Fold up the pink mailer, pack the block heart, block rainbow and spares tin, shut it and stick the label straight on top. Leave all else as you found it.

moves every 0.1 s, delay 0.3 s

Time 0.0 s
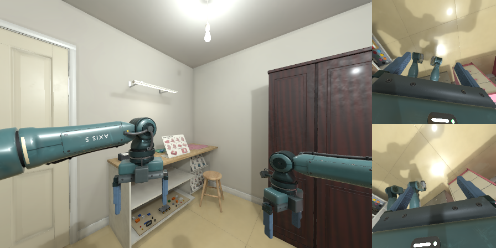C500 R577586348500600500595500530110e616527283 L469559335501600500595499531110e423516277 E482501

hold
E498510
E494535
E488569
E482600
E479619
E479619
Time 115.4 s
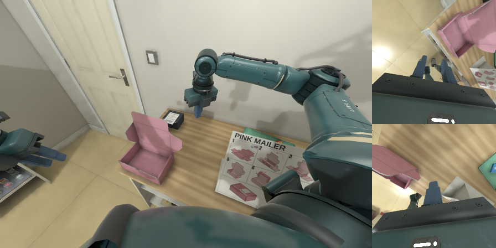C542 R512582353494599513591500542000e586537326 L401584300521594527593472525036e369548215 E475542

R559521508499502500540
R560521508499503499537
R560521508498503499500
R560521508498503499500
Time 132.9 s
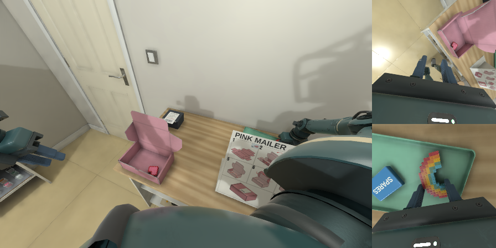C542 R642649363504599517598500482051e613552300 L401583300521594527593472525036e369547215 E475542

R451468509500499501500
R447466510500498501500
R443465511499497500500
R442465511499497500500
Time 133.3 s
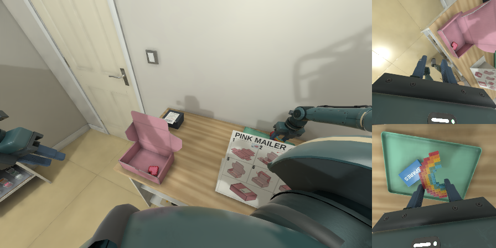C542 R625633365503598517598500482051e620540291 L401583300521594527593472525036e369547215 E475542

R442466510500497500500
R442467506500497500500
R440467503
R439470498500497500500
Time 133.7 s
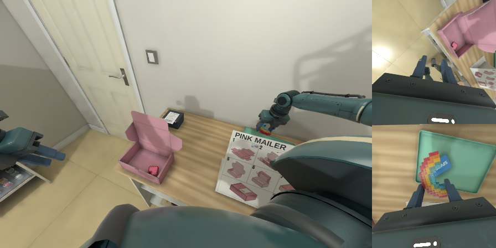C542 R601618370503598517599500485051e620539291 L401583300521594527593472525036e369547215 E475542

R439472494500497500500
R439474488500497500500
R438476483499497500500e485505523
R439478478499497500500e484501523
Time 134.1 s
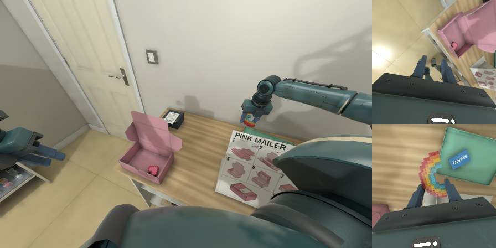C542 R576604370502598518599500489051e617541297 L401583300521594527593472525036e369547215 E475542

R441480474500497500500e480502524
R442484470500497501500
R442486467499497501500
R444487465499497500500
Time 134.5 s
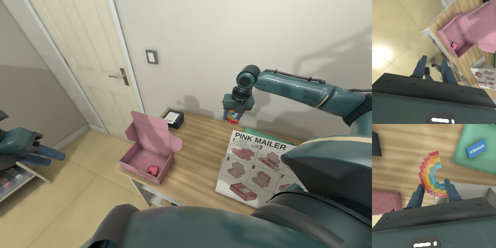C542 R550594363502598518600499493051e610543306 L401583300521594527593472525036e369547215 E475542

R444488464500497500500
R444491463500497500500e456502530
R443494463e448501530
R443497465500497500500e444501527
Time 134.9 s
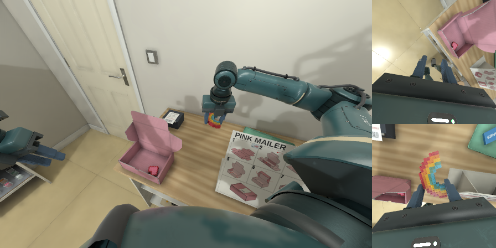C542 R525588348501598518600500497051e599546317 L401583300521594527593472525036e369547215 E475542

R441501465500497500500e438495523
R440506469499497500500e438494518
R439512474499497501500e434499511
R438518482500496501500e436506505
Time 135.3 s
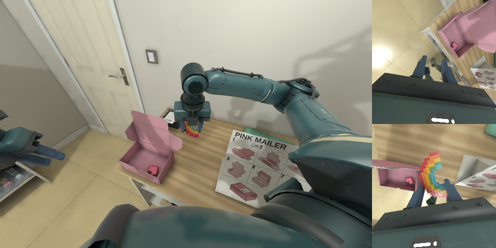C542 R501586333500598518600500502051e578546330 L401583300521594527593472525036e369548216 E475542

R437523490500496501500
R442532501500497501500
R447540510500497501500
R454544517500497501500
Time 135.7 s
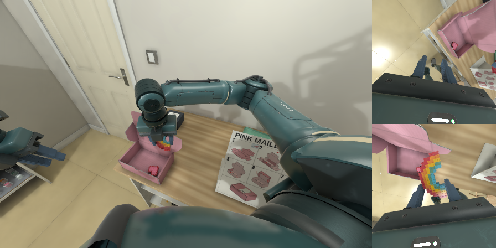C542 R475591322500598517600499506051e550546335 L401583300521594527593472525036e369547215 E475542

R460543522
R465543524
R469544523
R471545522
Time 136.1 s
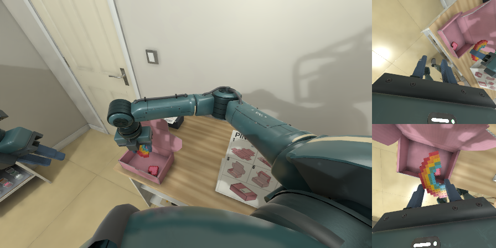C542 R453608326499599517600499510051e530553332 L401583300521594527593472525036e369547216 E475542

R473546520
R483547515
R494547509
R501548506
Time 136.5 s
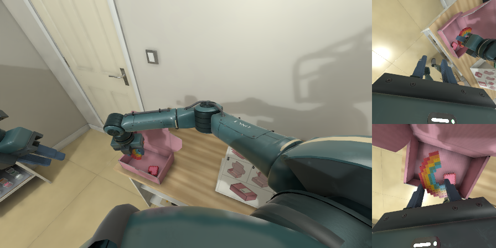C542 R440626335499599517599499510051e517561325 L401583300521594527593472525036e369547216 E475542

R502544505500500501500
R501535503
R501524502
R501512501
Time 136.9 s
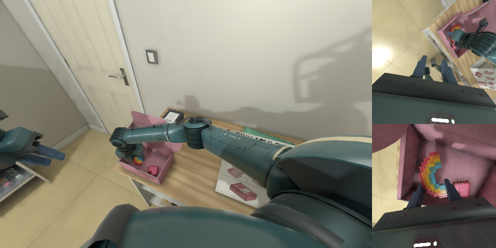C542 R437645338499598517599500510051e509570317 L401583300521594527593472525036e369547216 E475542

hold
hold
hold
R500478499500500500510e506488511
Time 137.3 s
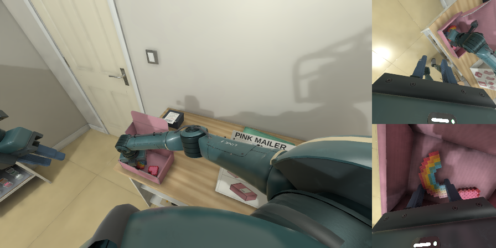C542 R437654339498598517599500510051e507575313 L401583300521594527593472525036e369547216 E475542

R500457499e511478520
R501446499
R502450497
R501468498
R500489499
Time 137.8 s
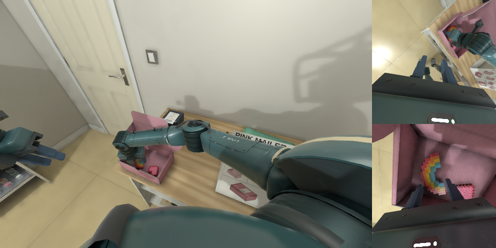C542 R437645338498598518599501510060e510570317 L401583300521594527593472525036e369547215 E475542

R500499500
hold
R503497500500500500540
R515483496500500500540
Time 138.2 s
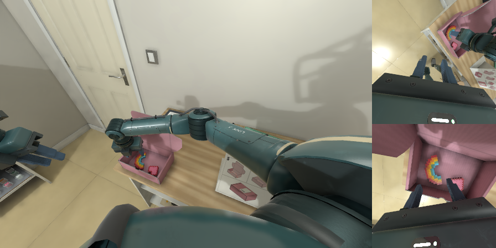C542 R437632337498598517599500510061e512565321 L401583300521594527593472525036e369547216 E475542

R529468492500500500540
R537460489500500500540
R540459488e538481519
R544459488
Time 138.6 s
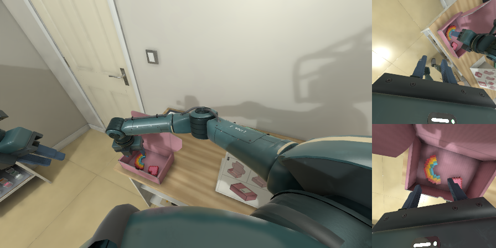C542 R440629337498598517599500510070e516564323 L401583300521594527593472525036e369547216 E475542

R549460489500499499500
R554462491
R557463495499499499500
R559469502499499499500
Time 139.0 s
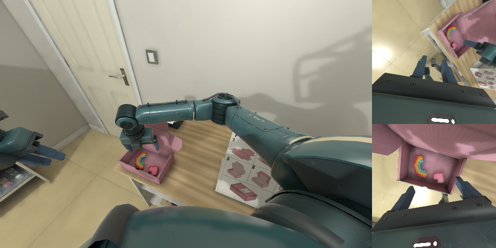C542 R453614333497598518599501510102e533557331 L401583300521594527593472525036e369547215 E475542

R562476509e563483497
R563482517500499499500
R562486522500498499500
R561491527
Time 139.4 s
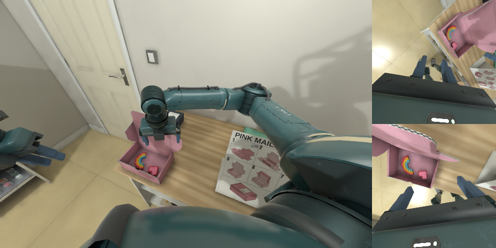C542 R476598330497598517599501512110e555551334 L401583300521594527593472525036e369547215 E475542

R559497530
R559501533499499500500
R557504534e544493470
R557507535500499499500
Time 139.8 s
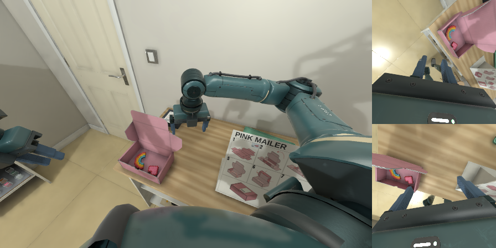C542 R505590340497598518599501514110e581545328 L401583300521594527593472525036e369547216 E475542

R557510534
R556513532500499500500
R557515532
R557519528501499500500
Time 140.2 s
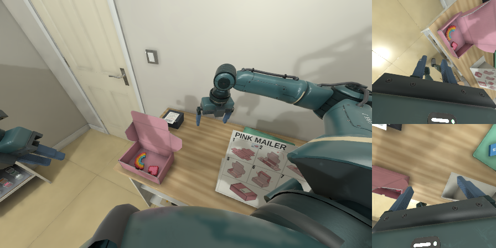C542 R530592354497599517599500515110e601544316 L401583300521594527593472525036e369547216 E475542

R557524524501498500500
R556529520
R555533516
R552538511500499500500
